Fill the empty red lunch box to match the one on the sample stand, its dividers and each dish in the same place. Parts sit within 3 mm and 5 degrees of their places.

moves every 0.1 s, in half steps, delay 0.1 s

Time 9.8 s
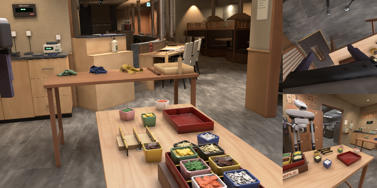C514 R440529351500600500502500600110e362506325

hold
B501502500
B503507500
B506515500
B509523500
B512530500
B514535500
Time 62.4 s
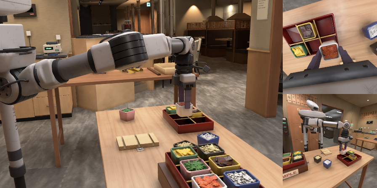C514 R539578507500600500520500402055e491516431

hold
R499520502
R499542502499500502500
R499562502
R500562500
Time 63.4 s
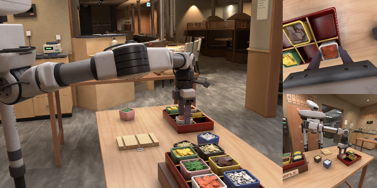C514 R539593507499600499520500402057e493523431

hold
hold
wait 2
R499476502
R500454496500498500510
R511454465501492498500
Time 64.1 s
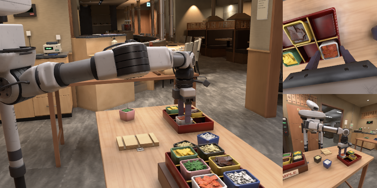C514 R539588507499600499521499402064e492521431

R519476430500486500500
R526492406500482500500
R526498402500478500500
R527500400500476500500
R526500402500476500500
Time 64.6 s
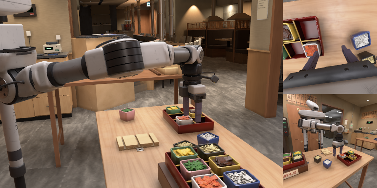C514 R544585486500600499536500407074e487520417

R527500400500478500500
R525502404500478500500
R521508420500482500500
R515514442500488500500
R509512468500494500500
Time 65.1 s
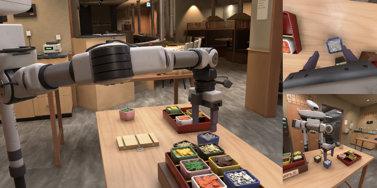C514 R550586465500600500551500414074e482522405

hold
hold
hold
R506516501500502500495
R512532500500504500500
R509536500
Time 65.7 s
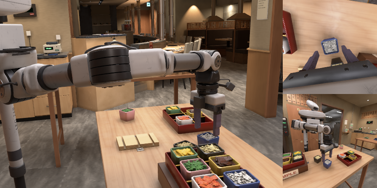C514 R551588463500600500552500415074e482523405

R503526499
R500514500
hold
hold
R500500500500500500482
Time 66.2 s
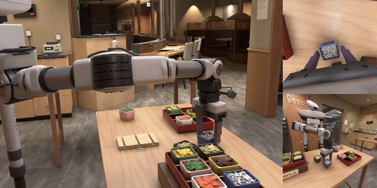C514 R552594463500600500551500414069e483526406

hold
hold
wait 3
R499472502
R500446509500502500500
R502426533500510500500
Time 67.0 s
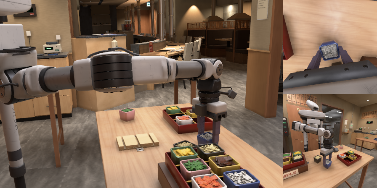C514 R552591463500600500551500414055e483523406

R505428560500516500500
R508444587500520500500
R509466602500520500500
R509486609500520500500
R509496609500520500500
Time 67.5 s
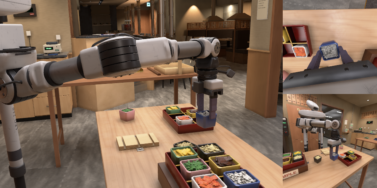C514 R553577482500600500538500407055e489518422

R509500609500520500500
R508502608500520500500
R507504594501516498500
R507508573501512498500
R505504540
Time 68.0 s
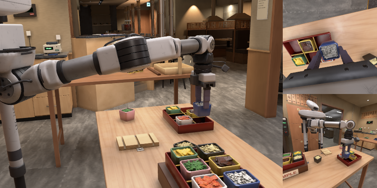C514 R556578508500600500522500402055e494520444

hold
R500500500
R498500499500500500500
hold
R500510500
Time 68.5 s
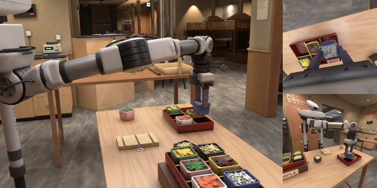C514 R556578511500600500520500402055e494520446

R502530501
R502550501498500499500
R502562501
R500554500
R500540500
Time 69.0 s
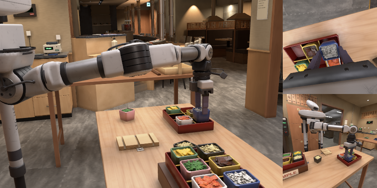C514 R556589511500600499520499402055e495526446

R500520500500500500510
R500508500500500500505
hold
hold
hold
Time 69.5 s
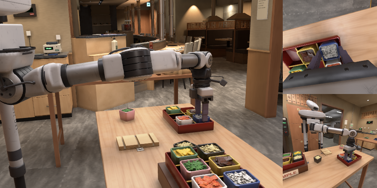C514 R556593511500600499520499402064e495527446

hold
hold
hold
R500474500
R497450494500498500514
R486442464500494500500
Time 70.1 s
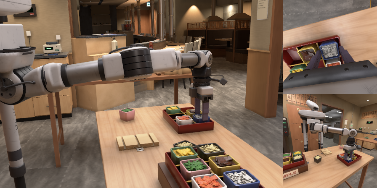C514 R556588511500600499521499402060e495525445

R472458431500488500500
R464478406500484500500
R461490399502482501500
R459498398501482503500
R459500398499482502500e463498399
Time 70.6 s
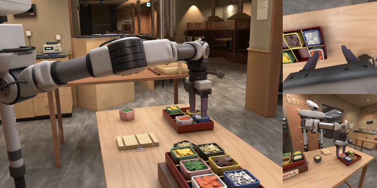C514 R547582489501600500533500406074e489519421

R458500400499482502500
R459502398499484502500
R459500398499484502500
R459500398500482500500
R458504400502482501500
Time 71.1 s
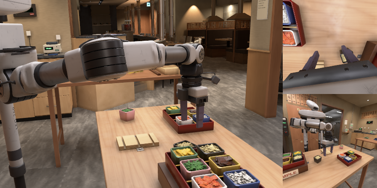C514 R537582464501600499547499412074e476518398

R460508404501484503500
R468522422499488502500
R478530446499490502500
R490526473
hold
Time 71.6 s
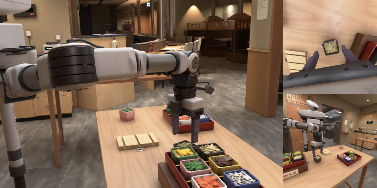C514 R530587447500600500556500417074e466519386

R500502500
hold
hold
R502516501500502500495
R503532502
R502536501
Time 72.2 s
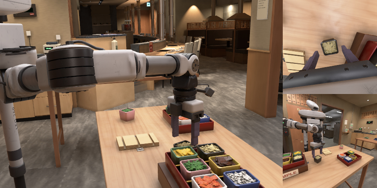C514 R530589447500600500556500417074e466522385

R503526499
R500514500
hold
hold
R500500500500500500482
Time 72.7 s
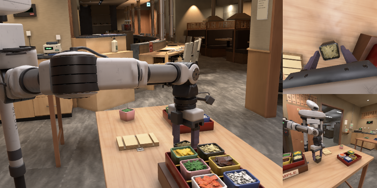C514 R530594447500600500555500417069e466523385

hold
hold
hold
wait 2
R501470503
R501440510500502500500
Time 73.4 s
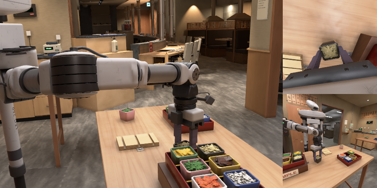C514 R530592447499600500555500417055e466523385

R507420536501506498500
R511426569501510498500
R519446596500512500500
R521470609500512500500
R521488616500512500500
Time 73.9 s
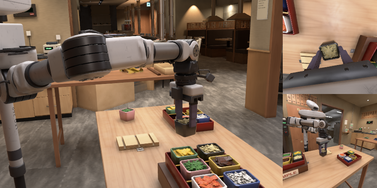C514 R533578462500600500549500413055e471515393

R521496616500512500500
R520500618500512500500
R521500616501514498500
R520500618501514498500
R521498616501512498500
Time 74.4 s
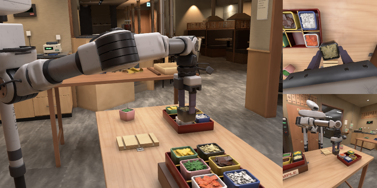C514 R539577494500600500538500408055e488515420

R521500616500512500500
R521498616500512500500
R520500618501512498500
R521500616501512498500
R521500616501512498500
